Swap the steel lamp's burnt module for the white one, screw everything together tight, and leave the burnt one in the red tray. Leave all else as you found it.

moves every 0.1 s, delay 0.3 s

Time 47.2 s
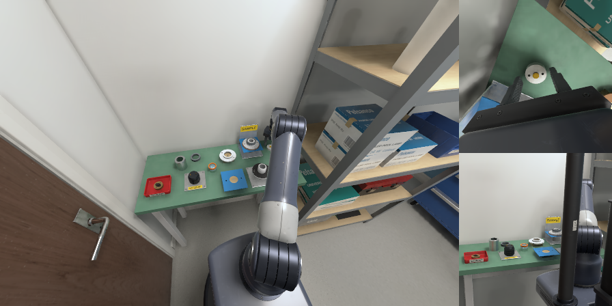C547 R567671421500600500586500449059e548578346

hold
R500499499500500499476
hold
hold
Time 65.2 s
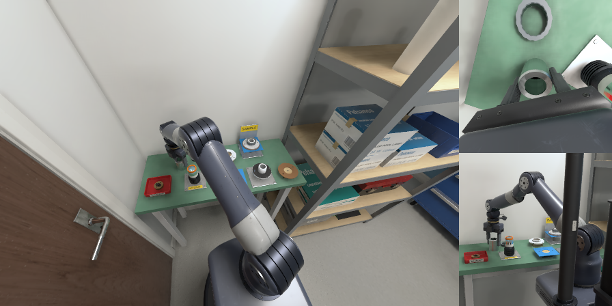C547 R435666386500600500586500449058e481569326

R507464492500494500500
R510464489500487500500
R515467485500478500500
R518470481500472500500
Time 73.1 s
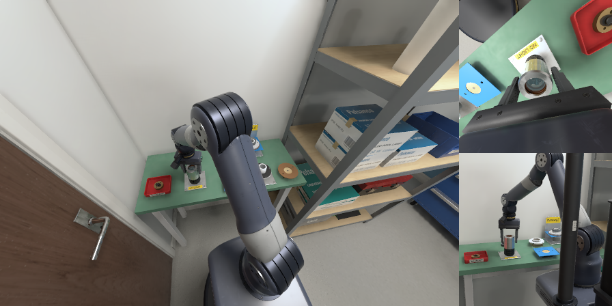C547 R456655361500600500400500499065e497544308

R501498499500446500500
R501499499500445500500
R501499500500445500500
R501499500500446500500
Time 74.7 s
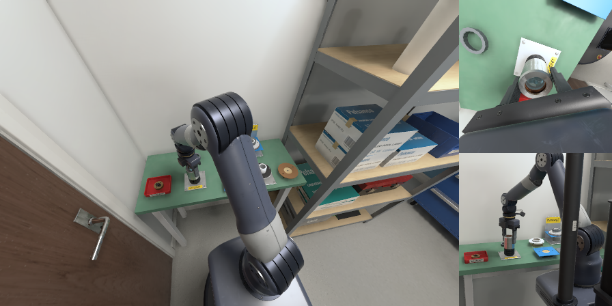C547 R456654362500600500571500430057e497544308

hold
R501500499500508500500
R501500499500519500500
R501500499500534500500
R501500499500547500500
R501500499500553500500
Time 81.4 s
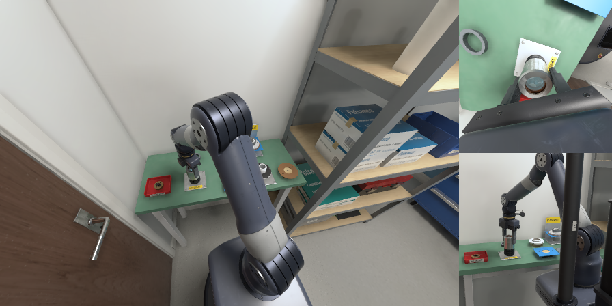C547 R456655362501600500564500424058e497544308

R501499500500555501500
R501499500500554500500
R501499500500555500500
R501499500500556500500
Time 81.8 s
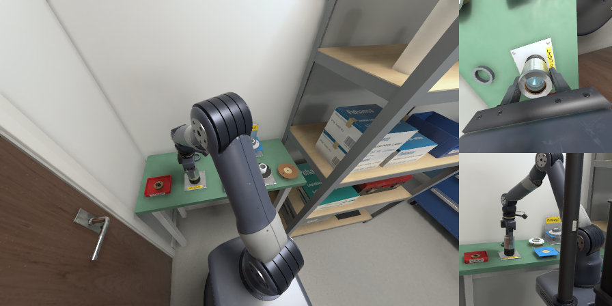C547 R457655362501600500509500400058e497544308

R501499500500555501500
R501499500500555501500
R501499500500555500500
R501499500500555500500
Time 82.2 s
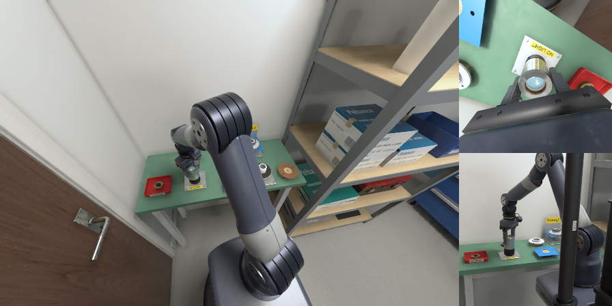C547 R457655362501600500433500426058e497544308

R501499500500555500500
R501499500500555500500
R501499500500555500500
R501499500500554500500
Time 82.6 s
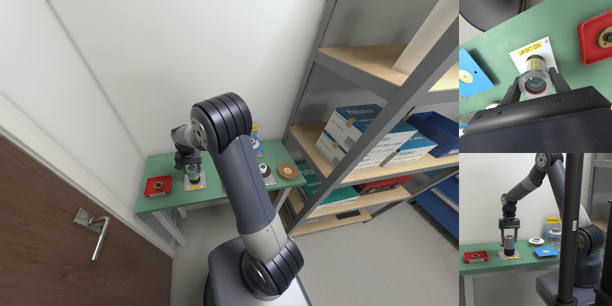C547 R456655362500600500401500511058e497544308

R501499500500554500500
R501499500500555500500
R501499500500554500500
R501499500500555500500
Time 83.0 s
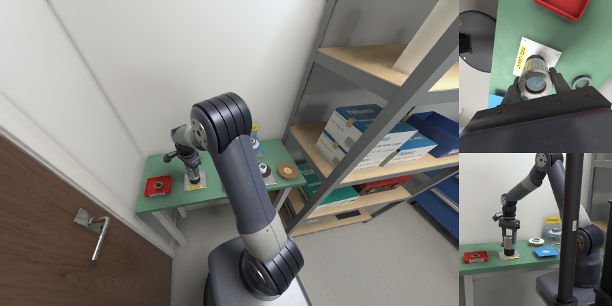C547 R456655362500600500441500581058e497544308

R501499500500554500500
R501499500500548500500
R501499500500540500510
R501499500500523500507
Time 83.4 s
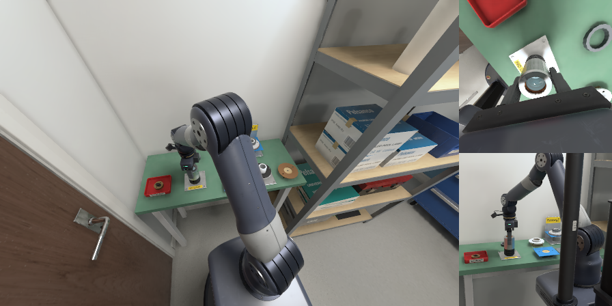C547 R456655362500600500519500598058e497544308

hold
hold
R501499499500498500500
R501499499500492500500
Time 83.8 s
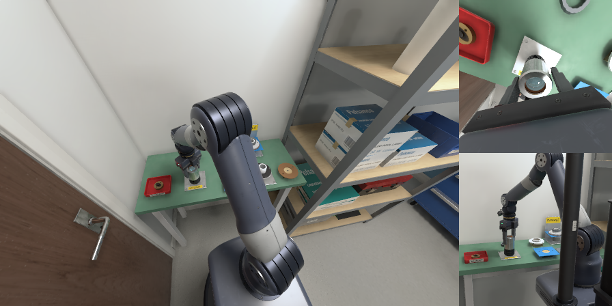C547 R456655362500600500563500578065e497544308

R501499499500482500500
R501500499500468500500
R501500499500455501500
R501499499500449501500
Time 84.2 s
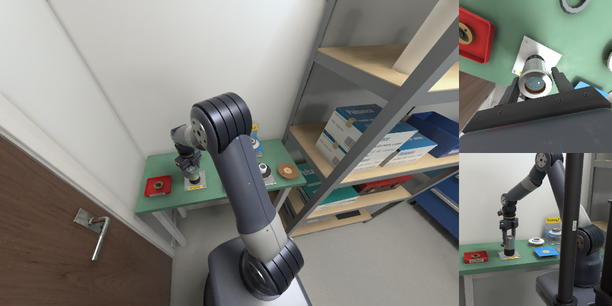C547 R456655362501600500556500583065e497544308

R501499500500448500500
R501499500501449500500
R501499500500449500500
R501499499500448500500
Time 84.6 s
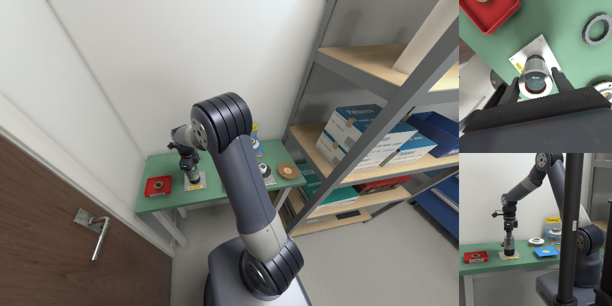C547 R456655362500600500500500600065e497544308

R501500499500448500500
R501499499500448500500
R501499500500449500500
R501499500500449500500
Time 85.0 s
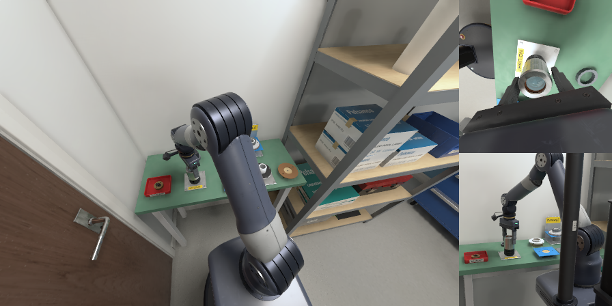C547 R456655362500600500430500571065e497544308

R501500500500448500500
R501500499500448500500
R501499499500447500500
R501499500500449500500
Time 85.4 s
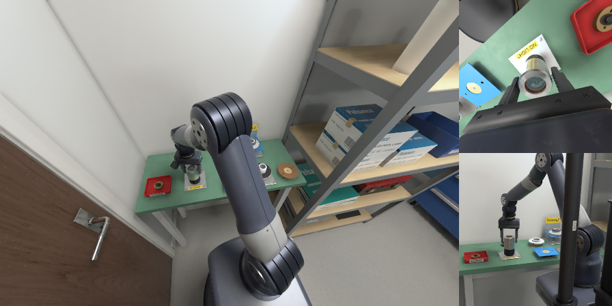C547 R456655362500600500400500491065e497544308

R501499500500449500500
R501499499500449500500
R501499499500448501500
R501500500500448501500
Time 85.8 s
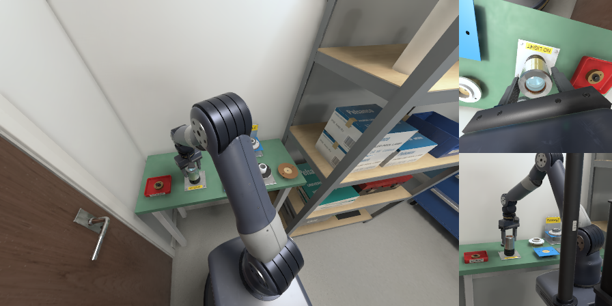C547 R456655362501600500430500429065e497544308

R501500500501448500500
R501499499501448500500
R501499499500448500500
R501499500500448500500
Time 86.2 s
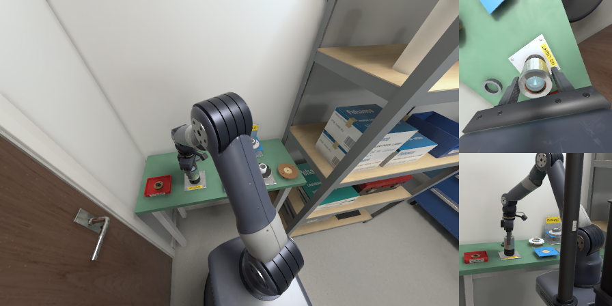C547 R456655362500600500500500400065e497544308

R501499500500451500500
R501499499500459500500
R501500499500470500500
R501500500501484500500
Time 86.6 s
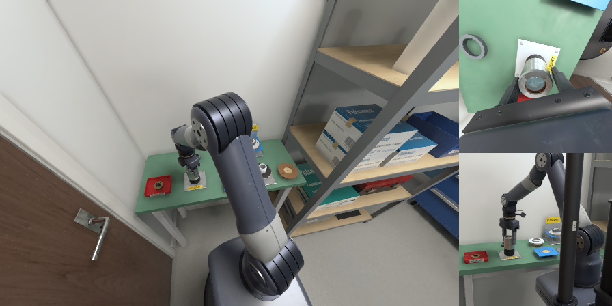C547 R456655362500600500572500430065e497544308

R501499500
R501499499500499500500
R501499499500500500483
hold
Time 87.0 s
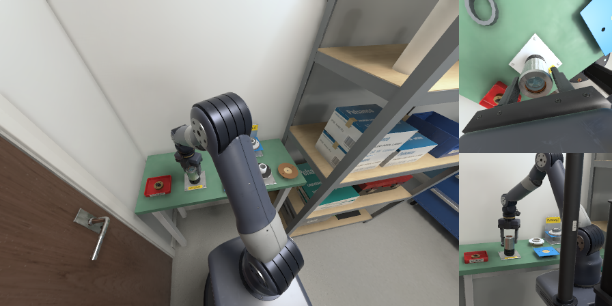C547 R456655362500600500595500470065e497544308

hold
hold
hold
hold
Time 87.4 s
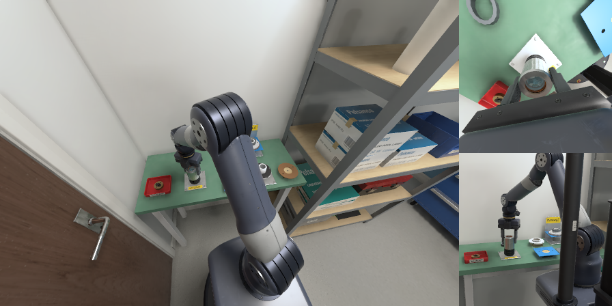C547 R456655362500600500596500470058e497544308

R501499500500508500500
R501499500500519500500
R501499500500533500500
R501499500500546501500
R501499500500551501500
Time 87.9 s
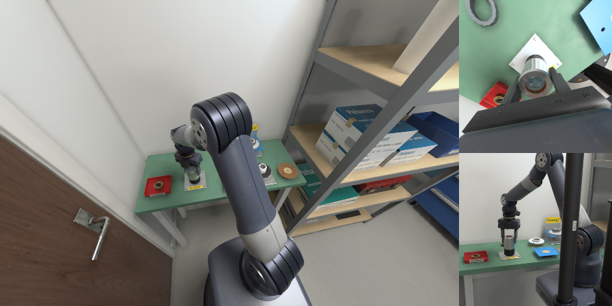C547 R456655362500600500594500466058e497544308

R501499500500552501500
R501499500500552501500
R501499500500553501500
R501499500500553501500
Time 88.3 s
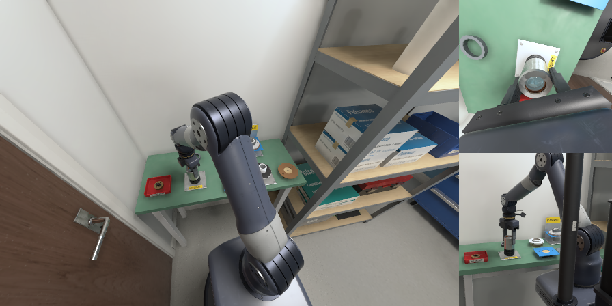C547 R456655362501600500556500417058e497544308

R501499499500552501500
R501499499500551500500
R501499499500553500500
R501499499500553500500
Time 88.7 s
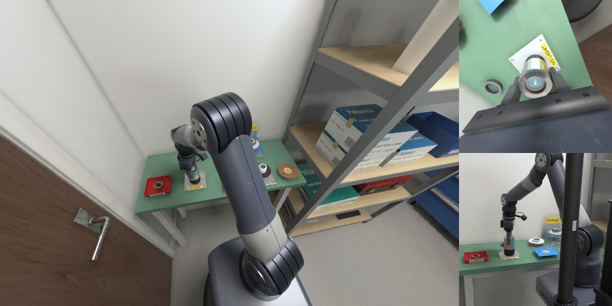C547 R456655362500600500479500402058e497544308

R501499499500552500500
R501499499500552500500
R501499499500553500500
R501499499500552500500
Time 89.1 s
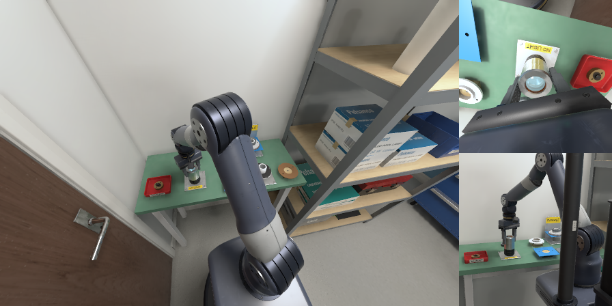C547 R456655362500600500416500446058e497544308

R501499499500553500500
R501499499500552500500
R501499499500553500500
R501499499500552500500
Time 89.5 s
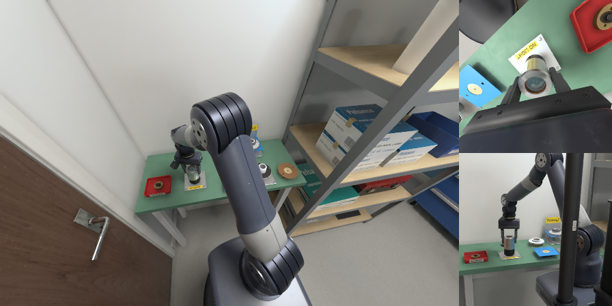C547 R456655362500600500405500531058e497544308

R501499499500550500500
R501499499500542500500
R501499499500533500500
R501499500500525500500
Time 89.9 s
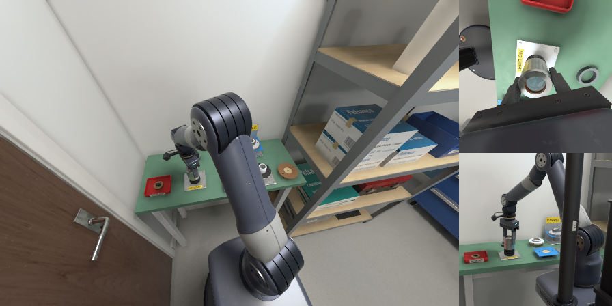C547 R457655362500600500455500589058e497544308

R501499499500522500500
R501499500500520500500
R501499499500518500500
R502499499500515500500
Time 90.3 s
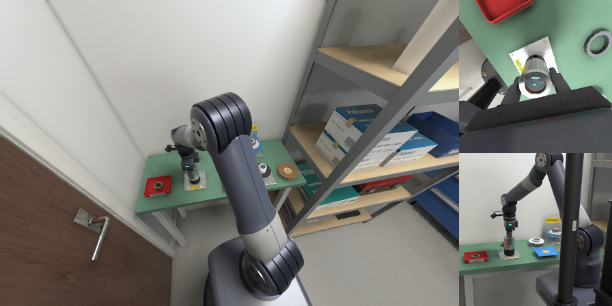C547 R456655362500600500495500600058e497544308

R502499499500511500500
R502499499500506500500
hold
hold
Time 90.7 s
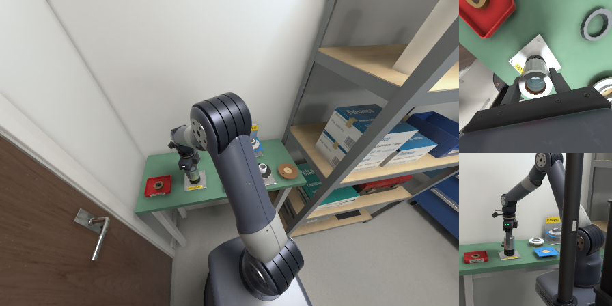C547 R456655362500600500520500598057e497544308

R501499499500503500513
hold
R501499500
hold
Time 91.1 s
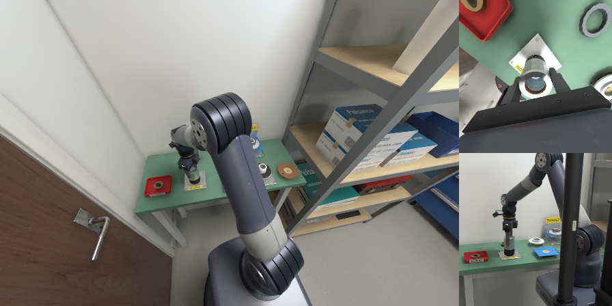C547 R456655362501600500523500597057e497544308

R501495500500500501505
R501488499
R501479499500500500510
R501470500
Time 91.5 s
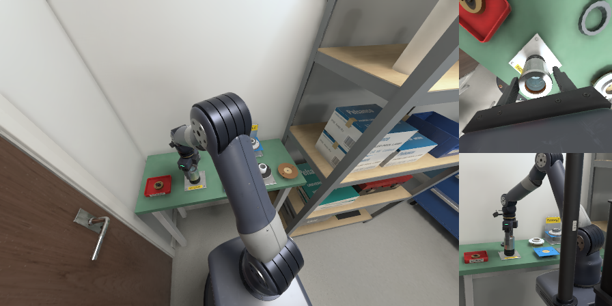C547 R456654362500600500525500597075e497544308

R501466500500500500512
R501468499
R501473499500500500507
R501481499
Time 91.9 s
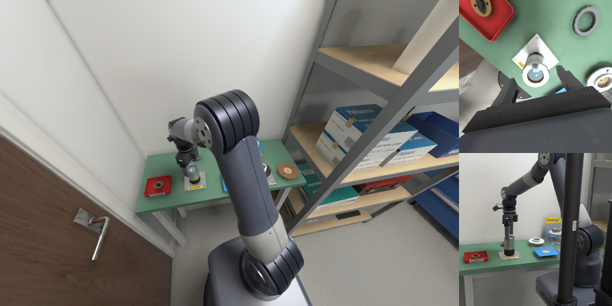C547 R456645362500600500525500597089e499541305

R501488500
hold
hold
hold
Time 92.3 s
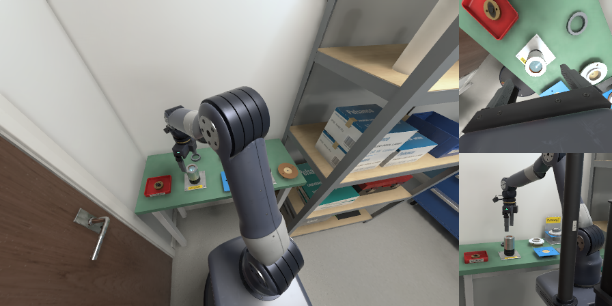C547 R456634362500600500525500597101e503538301

hold
hold
hold
hold
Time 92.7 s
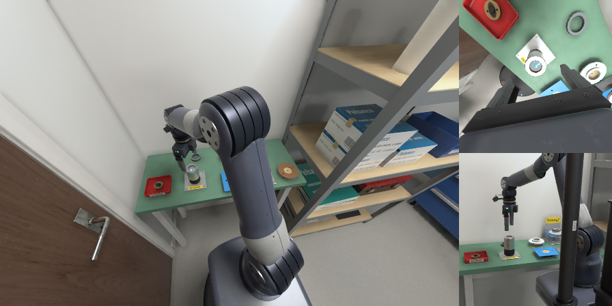C547 R456634362500600500525500597101e503538301

hold
hold
hold
hold
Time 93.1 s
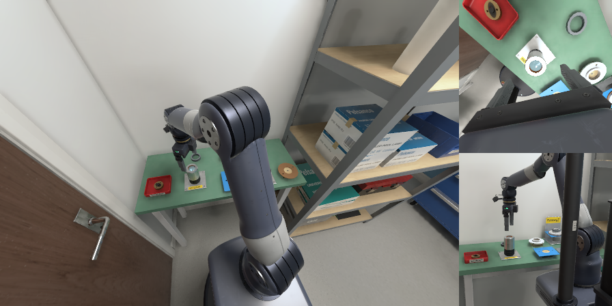C547 R456634362500600500525500597101e503538301

done
